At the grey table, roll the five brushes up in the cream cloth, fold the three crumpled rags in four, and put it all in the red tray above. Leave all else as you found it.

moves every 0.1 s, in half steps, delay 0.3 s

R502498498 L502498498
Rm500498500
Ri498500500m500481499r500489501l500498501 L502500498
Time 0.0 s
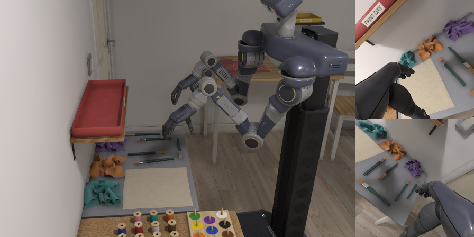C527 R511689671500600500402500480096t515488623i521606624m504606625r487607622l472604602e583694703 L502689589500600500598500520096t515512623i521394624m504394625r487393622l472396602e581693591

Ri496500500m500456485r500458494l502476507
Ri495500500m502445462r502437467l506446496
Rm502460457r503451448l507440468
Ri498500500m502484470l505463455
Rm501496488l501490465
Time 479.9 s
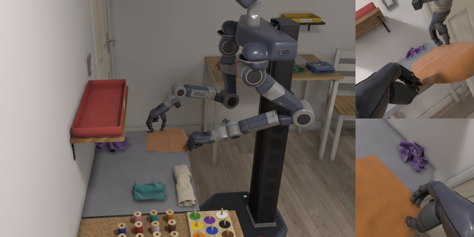C527 R474733682497600499403497477034t515522625i523571625m506571625r490540566l479539560e570704715 L518735634458589517589544492000t517450621i527446626m506452622r490457556l478459551e634676609

R502506502
hold
hold
hold
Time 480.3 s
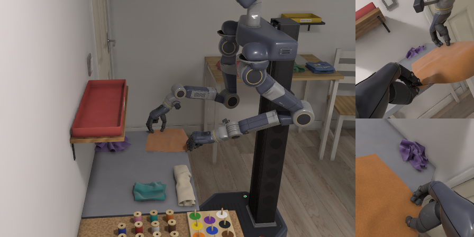C527 R474735682497600499403497477034t515522625i523571625m506571625r490540566l479539560e571704714 L518735634458589517589544492000t517450621i527446626m506452622r490457556l478459551e634676609

R494506498500498500500 L498500500
R488506496500496500500 L496500502
R486506496500496500500 L494500502
R484506496500496500500 L494500502500500502500
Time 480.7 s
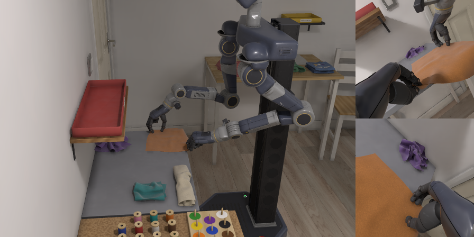C527 R473735681497600499403497477035t515521625i523571625m506571625r490540566l479539560e570704715 L518735634458589517589544492000t517450621i527446626m506452622r490457556l478459551e634676609

R484506494500496500500 L496500502
R484506494500494502500t500503499 L496500502
R486504496500494502500 L496498502
R484504496500496502500t500504499 L496498502
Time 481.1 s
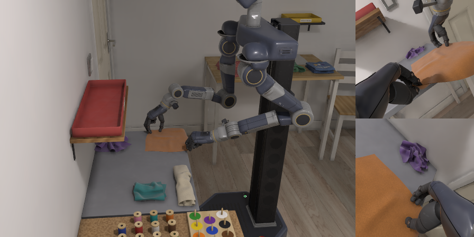C527 R470735680498600499403498474036t515520625i523571625m506571625r490540566l479539560e566704715 L517735635457589517589545492000t517450621i527446626m506452622r490457556l478459551e634677609

R484504496500496502500 L494498502502500502500
R486504496500494500500 L496500502
R486504494500494500500t500502500 L496500500500500502500
R484504494 L496500502
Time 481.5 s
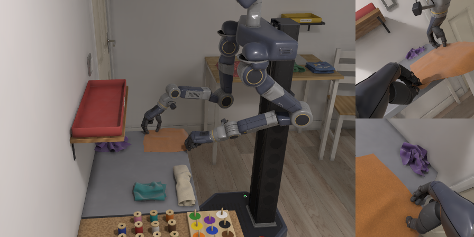C527 R467735680497600500404497471034t515522624i523571625m506571625r490540566l479539560e563704716 L516734635457588518589545492000t517450621i527446626m506452622r490457556l478459551e633677610

R484504494500496502500t500502501 L496500502
R486504496500494500500 L496500502
R486504496500494500500 L496500502500500502500
R486504496t501502500 L496500502
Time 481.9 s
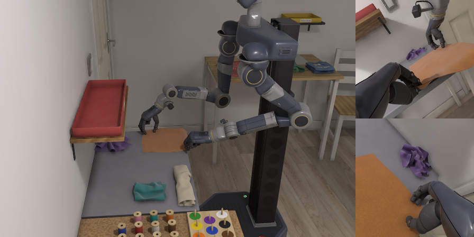C527 R464735678498600500405498468034t515523624i523571625m506571625r490540566l479539560e559703717 L515734635456588518588546493000t517450621i527445626m506452622r490457556l478459551e632678609

hold
R498506498498498502500
hold
R502506500500500500500
